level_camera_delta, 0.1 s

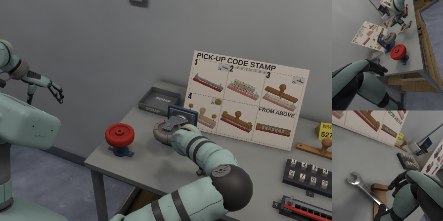R 170 796 724, 0 100 0, 98 0 22, 23, tips 13 14 91, 14 62 92, 5 37 62. L -372 626 864, 0 100 -1, -96 0 -27, 81, tips 13 10 103, 18 -89 104, 3 -90 105. Base. Camera 1682, 2 60 80, 100 -3 0

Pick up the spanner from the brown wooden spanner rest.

R500505500500500500488t501510500i500495500m500500501 L500500500t500500500i500500500 B500500500
